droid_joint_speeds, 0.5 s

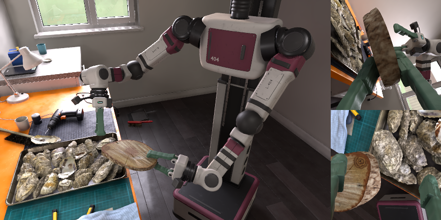R joints 25 42 79 -119 81 34, 526 -291 828, 41 33 -85, -43 -75 -50, 100. L joints 30 -8 24 -66 70 -47, 496 -73 790, 31 -93 17, -6 16 99, 19. Torso joints 682. Camera 935 319 1337, -68 -51 -52, -60 80 -1

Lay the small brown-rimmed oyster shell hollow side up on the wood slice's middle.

[0.25, -0.20, -0.03, -0.88, 0.21, -0.03, 0.00, 0.00, 0.00, 0.00, 0.00, 0.00, 0.00, 0.99, 0.000]
